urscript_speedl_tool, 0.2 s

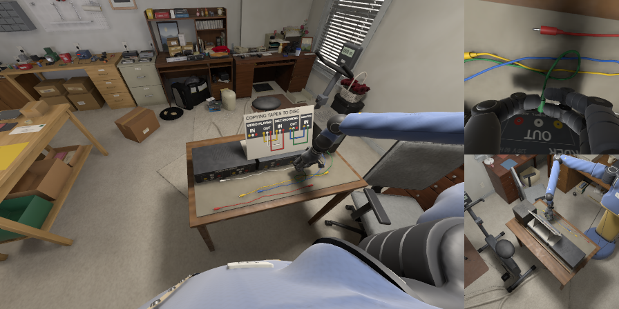R 424 765 570, -4 99 14, -96 0 -28, 3, tips 0 -12 159, 15 12 159, -15 13 162. Base. Camera 810, 0 75 66, 100 1 0

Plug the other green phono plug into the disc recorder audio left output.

speedl(in_tool([-0.056, -0.004, 0.009, 0.01, -0.03, -0.01]), a=5)
rq_move(255)
set_thumb([0.000, 0.000, 0.000])
set_index([0.000, 0.000, 0.000])
set_middle([0.000, 0.000, 0.000])
set_base([0.000, 0.000, 0.00])
